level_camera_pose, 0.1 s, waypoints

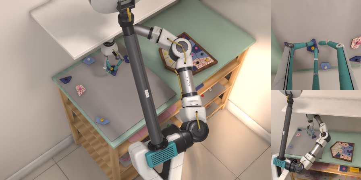R -126 1384 1129, 1 100 0, -100 1 -6, 23, tips 0 -18 199, 16 9 199, -15 9 199. Base. Camera 1445, 0 81 58, 100 0 0
R469846532501600500400501494023t500500500i500500500m500500500 B500500500

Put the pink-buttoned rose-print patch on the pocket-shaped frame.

R450846520500600500400500493023t500501500
